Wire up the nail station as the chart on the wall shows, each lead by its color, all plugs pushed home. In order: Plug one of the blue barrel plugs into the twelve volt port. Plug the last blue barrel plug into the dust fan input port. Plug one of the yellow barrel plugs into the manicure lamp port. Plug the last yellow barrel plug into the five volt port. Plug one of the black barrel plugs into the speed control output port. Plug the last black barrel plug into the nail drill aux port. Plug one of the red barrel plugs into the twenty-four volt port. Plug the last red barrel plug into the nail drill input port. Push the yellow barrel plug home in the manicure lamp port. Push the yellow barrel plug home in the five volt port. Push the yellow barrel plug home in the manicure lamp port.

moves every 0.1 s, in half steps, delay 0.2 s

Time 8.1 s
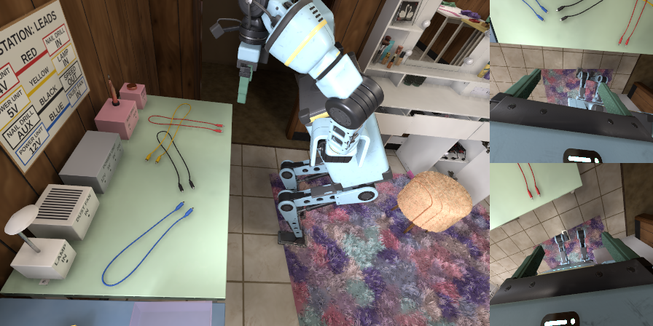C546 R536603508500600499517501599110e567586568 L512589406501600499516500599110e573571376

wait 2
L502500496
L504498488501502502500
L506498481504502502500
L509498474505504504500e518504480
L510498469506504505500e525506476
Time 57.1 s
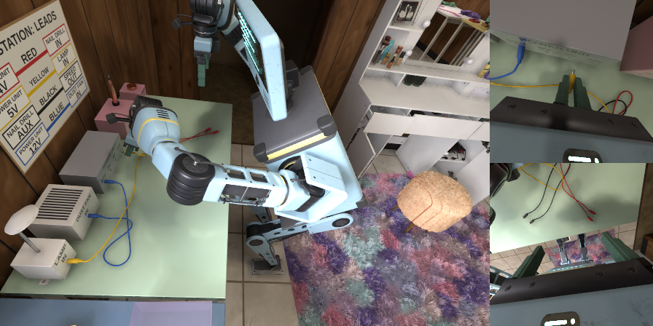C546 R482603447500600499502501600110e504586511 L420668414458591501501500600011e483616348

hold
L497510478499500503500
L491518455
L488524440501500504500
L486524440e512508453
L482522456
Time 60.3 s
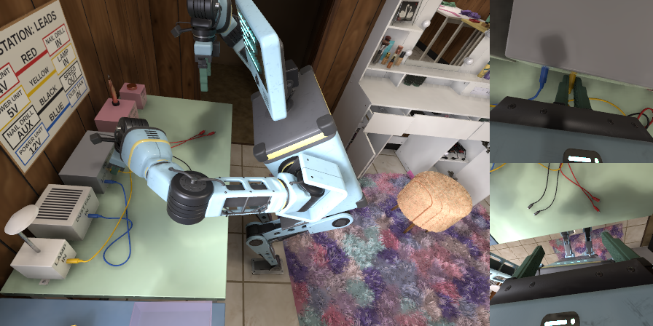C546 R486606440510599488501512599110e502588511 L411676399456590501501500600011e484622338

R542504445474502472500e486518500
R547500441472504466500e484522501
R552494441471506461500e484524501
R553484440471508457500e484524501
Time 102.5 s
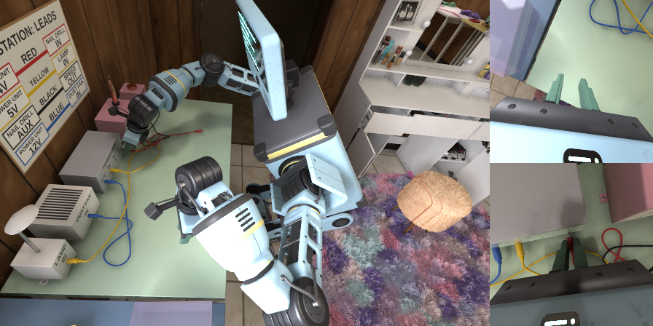C546 R413674424458591501501500600011e484616483 L480651329483598494471501596030e540628284

R474502501
R471502500
R478502500
hold
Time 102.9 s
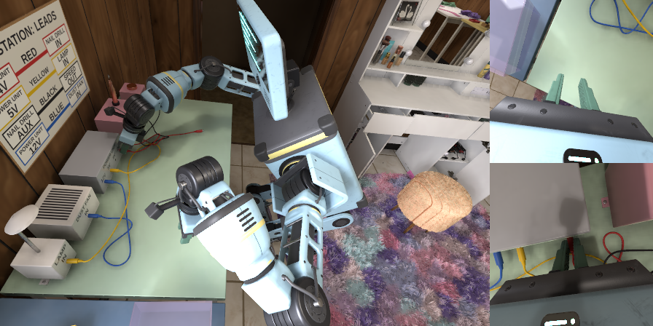C546 R410674424460592502501499600010e483618480 L481650330483598494471501596030e540628284

hold
R494502502497498502500
R506500501497498499500
R508500502
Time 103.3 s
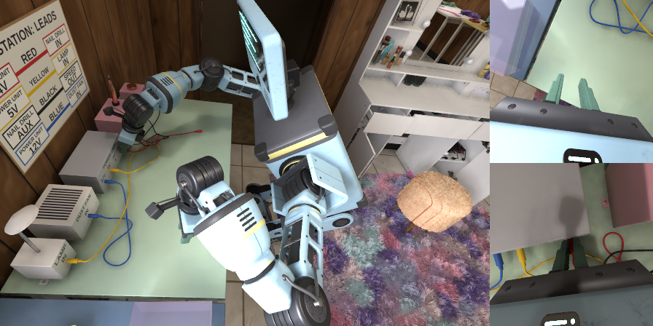C546 R410674424460592501501499600010e483619479 L481650330483598494471501596030e540628284

R507500500
Re502492496
hold
hold
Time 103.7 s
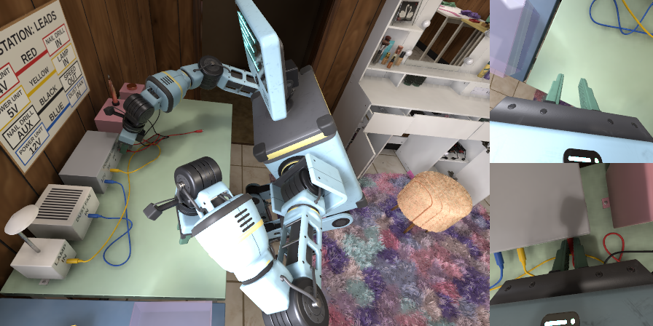C546 R410674424459591500500500600010e483617481 L480651329483598494471501596030e540629284

R507500500501502497520
hold
R507500500501500497500
hold
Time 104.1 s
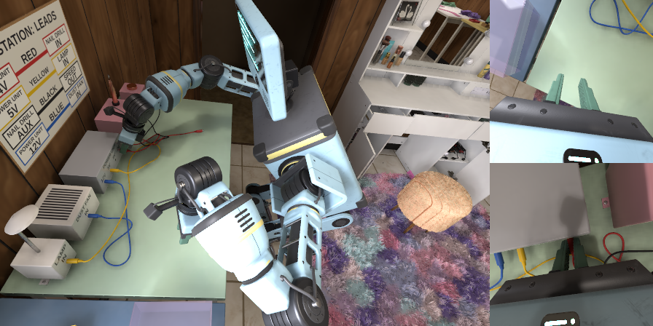C546 R410674424459591500501500600010e484617481 L480651329483598494471501596030e540629284

hold
hold
R503496501
R512476499500496500500
